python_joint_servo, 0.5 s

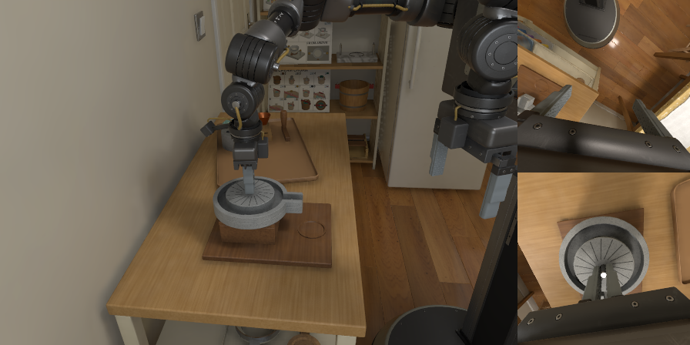R joints 97 6 -117 66 -68 17 -12, 619 -113 129, 0 0 -100, -28 -96 -1, 10. L joints 135 25 -125 143 -51 14 -160, 350 200 267, 0 0 -100, 0 100 0, 110. Torso joints 803. Camera 741 632 605, -16 -85 -51, -97 22 -5
right.servo_j([1.697, 0.097, -2.038, 1.149, -1.194, 0.296, -0.210])
right.gripper.move(0.010)
left.servo_j([2.352, 0.437, -2.188, 2.502, -0.889, 0.251, -2.785])
left.gripper.move(0.110)
torso.move(0.803)

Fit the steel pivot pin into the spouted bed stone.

right.servo_j([1.696, 0.097, -2.039, 1.149, -1.193, 0.295, -0.213])
right.gripper.move(0.030)
left.servo_j([2.352, 0.437, -2.188, 2.504, -0.889, 0.251, -2.784])
